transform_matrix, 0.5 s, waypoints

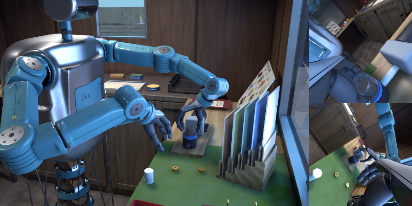R 468 -171 184, 34 14 -93, 1 99 15, 50, tips 15 15 124, 21 79 125, 4 80 125. L 495 143 98, -1 -1 -100, 98 -18 -1, 49, tips 16 -15 125, 21 -80 126, 4 -78 126. Base. Camera 692 -979 602, -28 90 -33, 96 29 -2
right matrix: -0.941 0.005 0.340 0.468 0.057 0.988 0.144 -0.171 -0.335 0.155 -0.929 0.184; gripper: 0.050; thumb: 0.015 0.015 0.124; index: 0.021 0.079 0.125; middle: 0.004 0.080 0.125
left matrix: 0.179 0.984 -0.008 0.495 0.984 -0.179 -0.008 0.143 -0.009 -0.006 -1.000 0.098; gripper: 0.049; thumb: 0.016 -0.015 0.125; index: 0.021 -0.080 0.126; middle: 0.004 -0.078 0.126
base: 0.000 0.000 0.000

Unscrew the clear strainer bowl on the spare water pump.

right matrix: -0.940 0.005 0.340 0.468 0.057 0.988 0.144 -0.170 -0.335 0.155 -0.929 0.184; thumb: 0.015 0.014 0.124; index: 0.021 0.080 0.125
left matrix: 0.064 0.998 0.003 0.497 0.998 -0.064 0.001 0.145 0.001 0.003 -1.000 0.097; gripper: 0.032; thumb: 0.017 -0.042 0.118; index: 0.021 -0.063 0.122; middle: 0.005 -0.069 0.123
